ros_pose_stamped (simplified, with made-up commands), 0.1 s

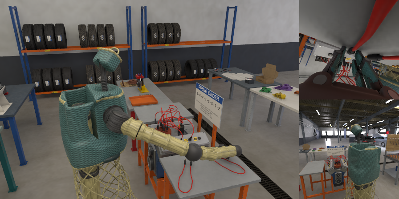R 859 -251 31, -29 84 -45, -94 -33 0, 28. Base. Camera -280 -1453 1128, 39 84 -37, 90 -43 -1
pose: {position: {x: 0.8592, y: -0.2506, z: 0.0306}, orientation: {x: -0.694, y: 0.494, z: 0.427, w: 0.304}}
gripper: {position: 0.0281}
base: {forward: 0.0000, left: 0.0000, turn_left: 0.000}

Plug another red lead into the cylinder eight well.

pose: {position: {x: 0.8594, y: -0.2510, z: 0.0301}, orientation: {x: -0.691, y: 0.497, z: 0.426, w: 0.306}}
gripper: {position: 0.0001}
